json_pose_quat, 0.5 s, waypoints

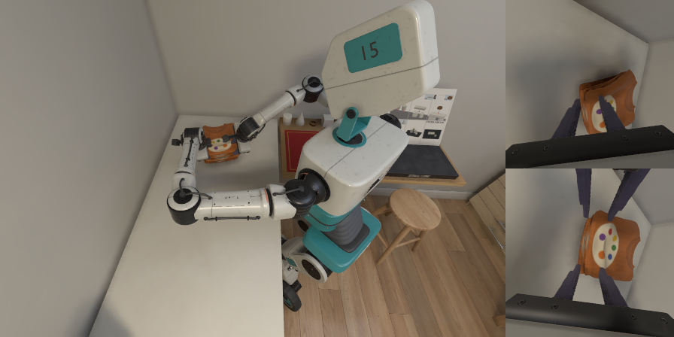R 516 113 885, 51 -9 -86, 78 -38 50, 45. L 576 236 886, 39 -34 -86, 78 -38 50, 44. Base. Camera -134 578 1675, 48 -43 -77, -65 -76 1
{"right": {"position": [0.516, 0.113, 0.885], "rotation": [0.182, 0.807, 0.527, 0.196], "gripper": 0.045}, "left": {"position": [0.576, 0.236, 0.886], "rotation": [0.255, 0.825, 0.497, 0.082], "gripper": 0.044}, "base": [0.000, 0.000, 0.000]}

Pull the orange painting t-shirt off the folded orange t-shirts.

{"right": {"position": [0.522, 0.093, 0.987], "rotation": [0.138, 0.825, 0.523, 0.165], "gripper": 0.060}, "left": {"position": [0.597, 0.241, 0.988], "rotation": [0.210, 0.840, 0.498, 0.049], "gripper": 0.060}}
